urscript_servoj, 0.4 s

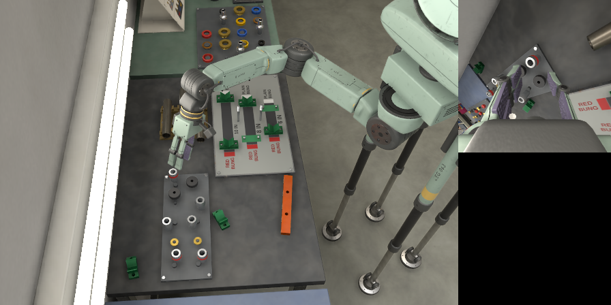R joints 77 93 -77 90 -80 79 -107, 779 -246 88, 37 20 -91, -78 -46 -42, 49. Torso joints 619. Base. Camera 998 522 1165, -26 -54 -80, -89 45 -1
servoj([1.3463, 1.6223, -1.3514, 1.5667, -1.4039, 1.3725, -1.8666])
rq_move(151)
set_torso([0.619])
set_base([0.000, 0.000, 0.0000])

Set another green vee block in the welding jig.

servoj([1.1069, 1.6747, -1.4207, 1.4968, -1.5540, 1.2963, -1.9649])
set_base([0.000, 0.000, -0.0003])
